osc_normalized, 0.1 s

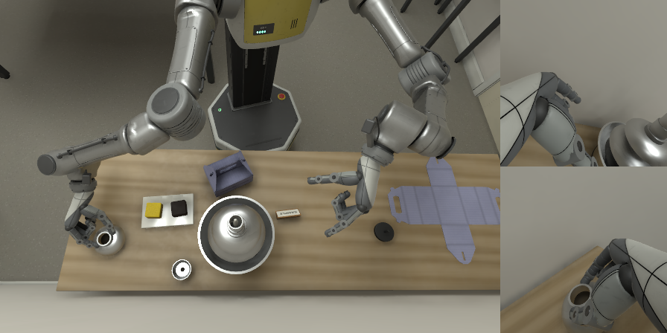R 632 -663 46, 70 39 -61, 45 -89 -6, 22, tips 14 22 134, 16 74 135, 7 47 70, -11 45 62. L 736 -96 262, -3 -79 -61, -100 -1 6, 73, tips 9 10 133, 16 -112 134, 7 -47 80, -11 -44 72. Camera 819 -304 845, -34 13 -93, 27 96 4

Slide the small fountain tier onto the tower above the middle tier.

[0.015, 0.052, 0.102, 0.000, 0.000, 0.042, 0.86, 0.000, 0.000, 0.000, 0.000, 0.000, 0.000, 0.000, 0.006, -0.005, 0.000, 0.000, 0.000, 0.000, 0.000, 0.000, 0.000, 0.000, 0.000, -0.42, 0.000, 0.000, 0.000, 0.000, 0.000, 0.000, 0.000, 0.000, 0.000, 0.000, 0.000, 0.000]
